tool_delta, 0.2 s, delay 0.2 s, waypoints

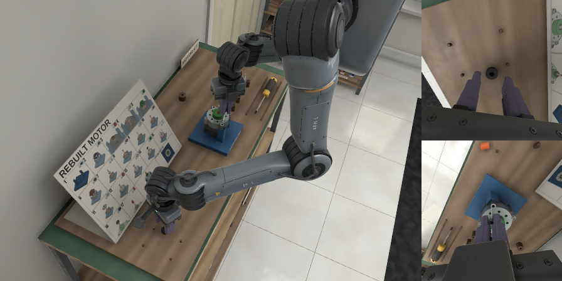R 102 900 863, 0 100 0, -96 0 -30, 8. L -68 1029 522, 0 100 0, -64 0 77, 37. Base. Camera 1087, 5 78 63, 100 -6 0

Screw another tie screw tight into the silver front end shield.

R499504510500500499497 L499500500500500500500 B500500500
